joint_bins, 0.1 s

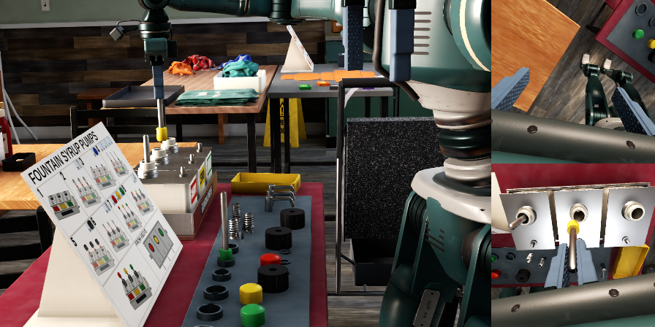R joints 89 78 -84 80 89 -96 12, 433 -534 275, 0 1 -100, -17 -99 0, 11. L joints -4 113 26 121 120 -95 38, 321 340 409, 0 0 -100, 0 -100 0, 110. Torso joints 484. Base. Camera 679 1116 499, -25 -94 -23, -96 26 -3

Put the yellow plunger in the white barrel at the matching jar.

128 127 127 124 128 130 125 1 128 128 128 128 128 128 128 255 127 128 128 128
